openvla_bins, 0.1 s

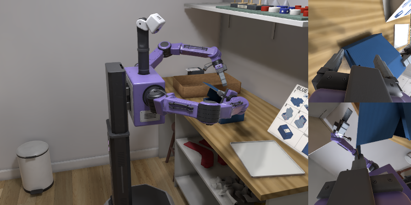R 381 -56 1736, -28 -35 90, -36 90 24, 2. L 456 -125 1958, 29 95 -15, -25 -8 -97, 94. Base. Camera 778, -1 -93 -37

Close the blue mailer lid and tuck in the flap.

127 131 129 132 133 115 0 134 140 123 120 137 137 254 128 128 128
